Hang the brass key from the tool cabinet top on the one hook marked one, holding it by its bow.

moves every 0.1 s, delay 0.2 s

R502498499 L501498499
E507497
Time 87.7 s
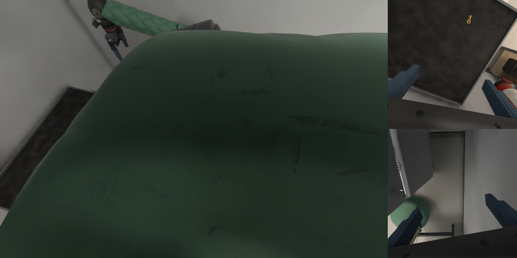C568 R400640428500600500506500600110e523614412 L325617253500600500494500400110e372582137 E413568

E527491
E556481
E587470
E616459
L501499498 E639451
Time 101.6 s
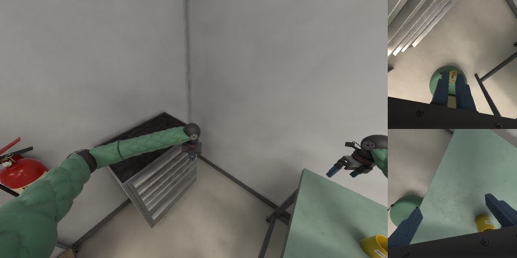C538 R688649342500600500600500500110e679623217 L500658375500600500599500487012e381615334 E500538

B458464422
B457464422
B458464424
B462467431
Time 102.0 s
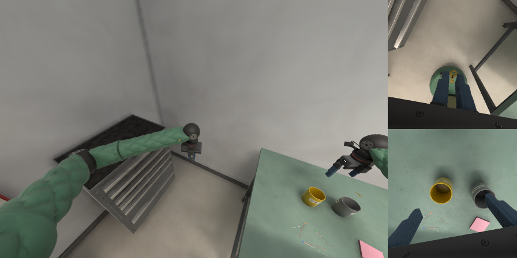C538 R686649344500600500600500500110e678623220 L498658376500600500599500487012e378615336 E500538

B466470436
B470474444
B476478456
B483484467
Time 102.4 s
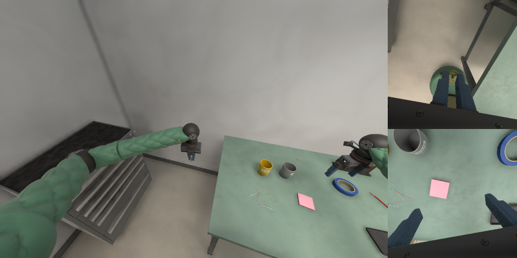C538 R685649344500600500600500500110e676623221 L497658377499600500599501487012e377615337 E500538

B490491481
B496495490
B500496494
B503493490
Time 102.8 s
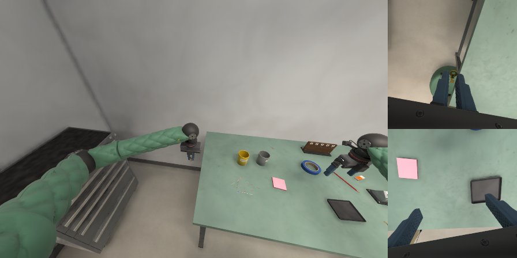C538 R685649345500600500600500500110e677623223 L497658378500600500599500487012e377615337 E500538

B505487484
B506482477
B507477470
B508471463
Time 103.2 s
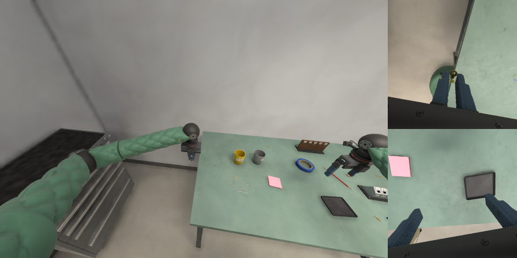C538 R688648344500600500600500500110e681623221 L500658377500600500599500487012e382615336 E500538

B509467457
B510464452
B511461448
B512457444
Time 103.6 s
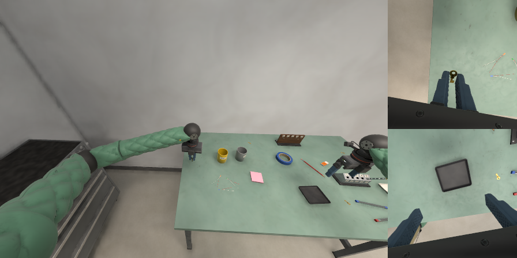C538 R687649344500600500600500500110e679623221 L499658377500600500599500487012e380615337 E500538

B512454441
B513452437
B513452436
B512451436
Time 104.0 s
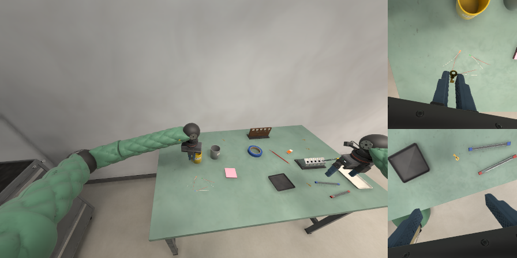C538 R687649344500600500600500500110e679623220 L499658377500600500599500487012e381615336 E500538

B512450435
B513452437
B513451436
B512454440
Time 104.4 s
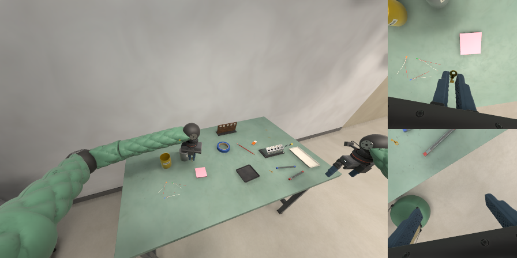C538 R686650343500600500600500500110e677623220 L498658376500600500599500487012e378615336 E500538

B511456442
B511459446
B510463452
B509467457
